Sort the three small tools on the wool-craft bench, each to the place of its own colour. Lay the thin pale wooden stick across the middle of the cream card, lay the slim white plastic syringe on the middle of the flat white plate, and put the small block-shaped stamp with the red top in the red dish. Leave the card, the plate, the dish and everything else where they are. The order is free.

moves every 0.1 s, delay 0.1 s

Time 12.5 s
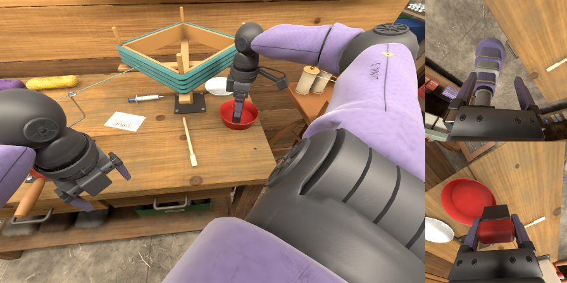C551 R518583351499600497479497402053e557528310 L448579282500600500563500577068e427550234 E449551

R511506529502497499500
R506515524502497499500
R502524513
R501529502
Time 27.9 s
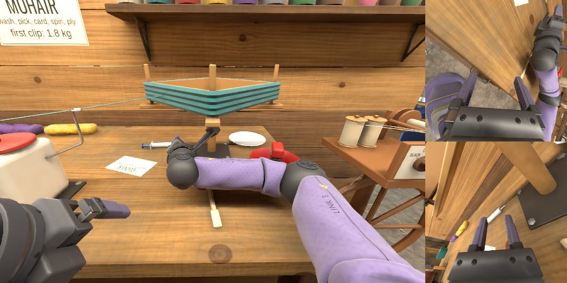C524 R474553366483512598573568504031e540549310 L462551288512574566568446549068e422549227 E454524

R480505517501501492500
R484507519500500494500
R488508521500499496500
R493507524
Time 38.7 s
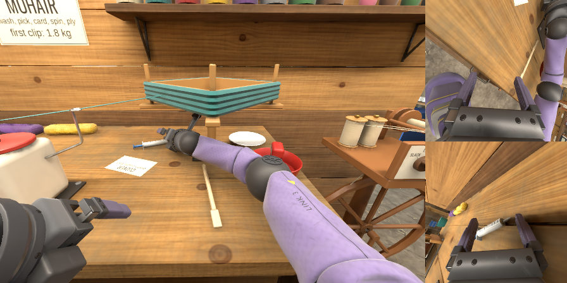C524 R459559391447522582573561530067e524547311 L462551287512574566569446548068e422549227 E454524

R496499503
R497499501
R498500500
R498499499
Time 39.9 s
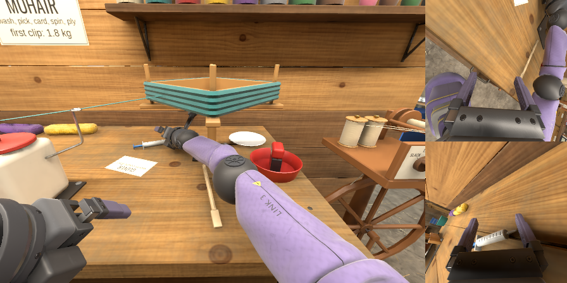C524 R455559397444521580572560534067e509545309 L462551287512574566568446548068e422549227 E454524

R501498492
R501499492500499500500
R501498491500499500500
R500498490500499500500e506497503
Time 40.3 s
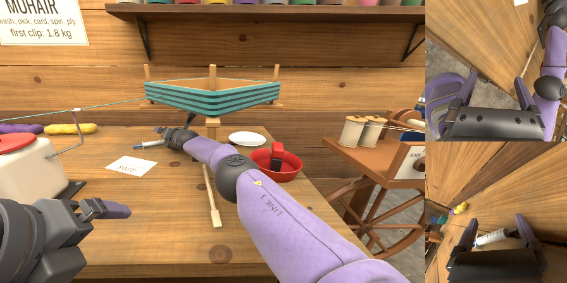C524 R455559396443521580572560535067e510545309 L462551287512574566568446548068e422549227 E454524

R500499490500498500500e507499503
R500500491e504500503
R499499489500498500500e505501502
R499499487500497500500
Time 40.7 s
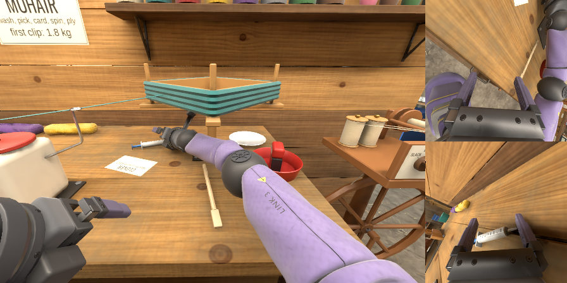C524 R454559394441521578571560537067e513543310 L462551287512574566568446549068e422549227 E454524

R498500486500497500500
R497499485500496500500
R497499483500495500500
R496499482501495500500
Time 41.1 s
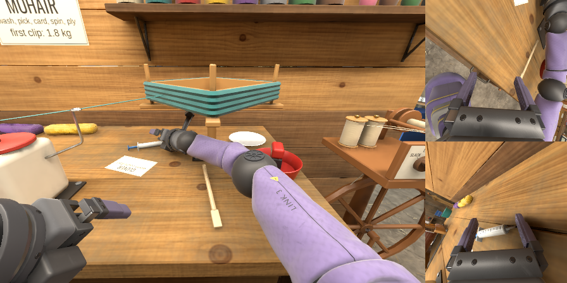C524 R452559390437521575569560541067e518544311 L462551287512574566568446548068e422549227 E454524

R497500482500495500500
R497499482500494500500
R496499481500494500500
R496500480500494500500
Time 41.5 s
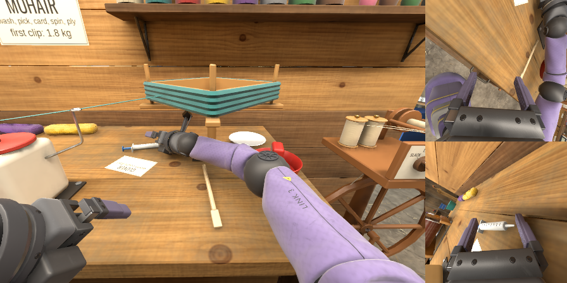C524 R450559384431521569565560547067e523545311 L462551287512574566568446548068e422549227 E454524

R497500481500494500500
R498500483500495500500
R498500488500497500500
hold
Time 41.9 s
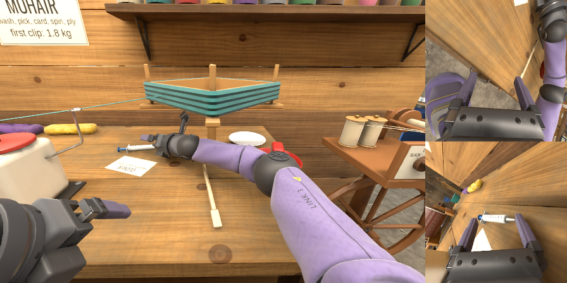C524 R449559378426521564561560551067e528545312 L462551287512574566568446548068e422549227 E454524

R500499496
hold
R501499496
R505499493
R508499488500500499460
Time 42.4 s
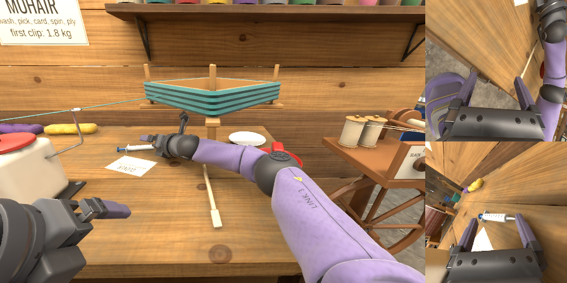C524 R449559377426521563561560552067e529545312 L462551287512574566568446549068e422549227 E454524

R502500483501501497460
R493502480501502495460
R486501481503503493462
R483498483504504491500
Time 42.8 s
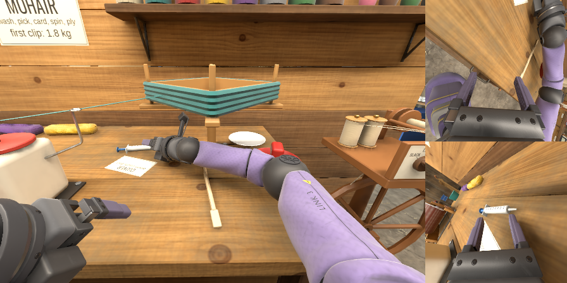C524 R449559372428524565565557551037e532547312 L462551287512574566569446548068e422549227 E454524

R484497487505505490500
R485496491506505489500
R485497495505504489500
R486498497505504489500
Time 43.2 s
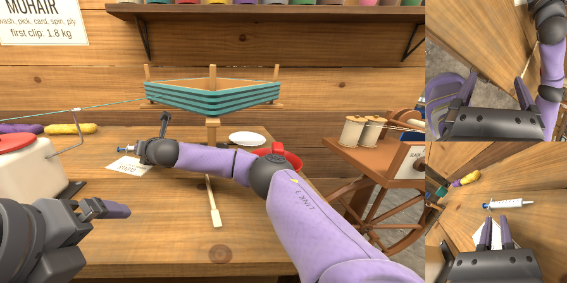C524 R442559367437529572576542550014e525546312 L462551288512574566568446549068e422549227 E454524

R487500499505504488500
R488500500505503488500
R489501500505503489500
R490503501505504489500
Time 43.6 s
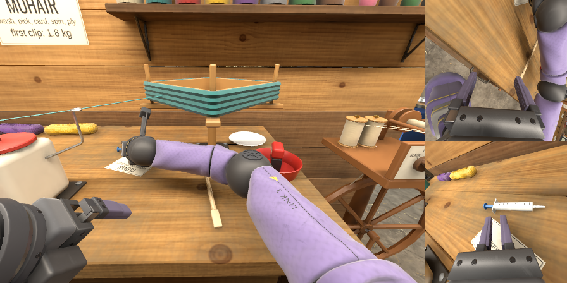C524 R435559367446534577584524548014e514543310 L462551288512574566568446549068e422549227 E454524

R490505500504503489500
R492505500504503490500
R494504500504502491500
R496504499503502493500
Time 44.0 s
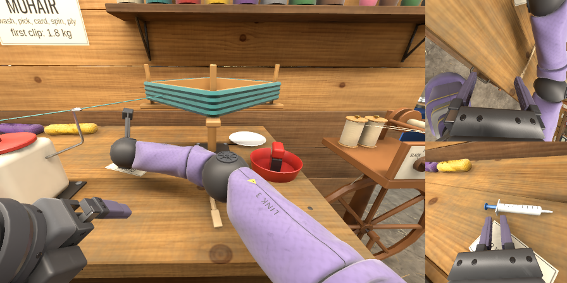C524 R431561368456537582589507545014e504542306 L462551288512574566568446549068e423549227 E454524

hold
hold
hold
hold
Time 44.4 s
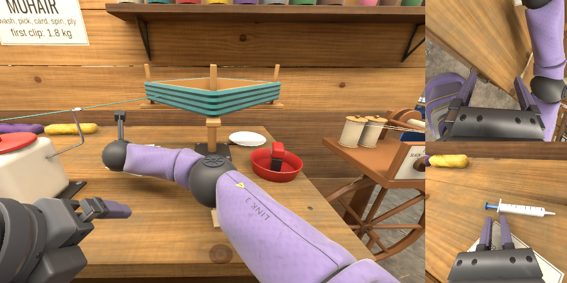C524 R429562369460538584590500543014e500543304 L462551288512574566568446548068e423549227 E454524

hold
R502499499
hold
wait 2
R501499499
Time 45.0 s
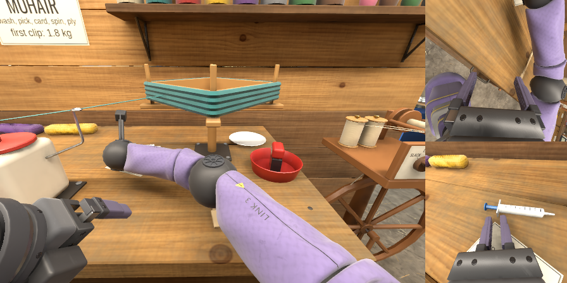C524 R430562369460538584590500543014e500543304 L462551288512574566568446548068e423549227 E454524

R501499501
R500500502
R500500503
R499500503
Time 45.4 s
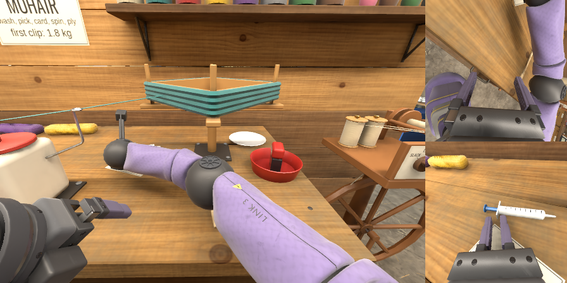C524 R429562371460538584590500543014e498543303 L462551288512574566568446549068e423549227 E454524

R500500502
R501500501
R502500500
R502499498
